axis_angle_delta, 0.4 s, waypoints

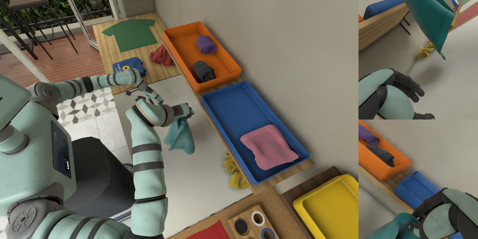R 544 -75 1182, 20 17 -96, 98 0 21, 1, tips 13 36 102, 18 50 105, 3 49 105. L 513 211 903, 12 -24 -96, -68 68 -25, 30, tips 12 -18 104, 18 -61 105, 3 -61 105. Base. Camera 405 -358 1696, 21 46 -86, 92 -39 1

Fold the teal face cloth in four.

right position: -0.1 0.6 0.3; rotation: -0.73 0.31 -0.61 12.0; gripper: 0.0; thumb: 0.2 1.5 -0.7; index: -0.1 -1.3 -0.5; middle: 0.1 -0.6 -0.3
left position: -3.1 -2.8 1.2; rotation: 0.81 -0.57 -0.17 10.5; gripper: 3.2; thumb: 0.0 0.0 0.0; index: 0.0 -0.1 0.0; middle: 0.0 -0.1 0.0
base: 0.0 0.0 0.0
